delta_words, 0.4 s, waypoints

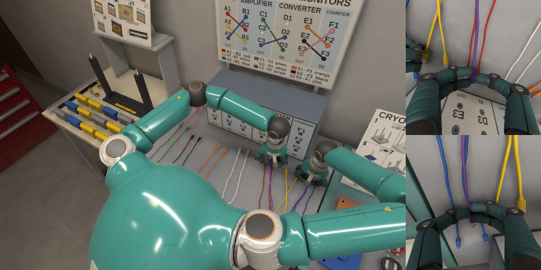R 327 866 505, 0 99 15, -82 -9 56, 2, tips 0 -13 130, 12 3 130, -12 9 130. L 188 806 558, 2 99 12, -99 0 16, 4, tips 0 11 130, 12 -9 131, -12 -11 131. Base. Camera 868, -7 74 67, 100 10 0

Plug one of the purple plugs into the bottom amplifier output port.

R right 3 up 25 near 3 tipaway 0 close 2t500511492i500493496m500490495 L right 0 close 4t500486489i500509495m500511493
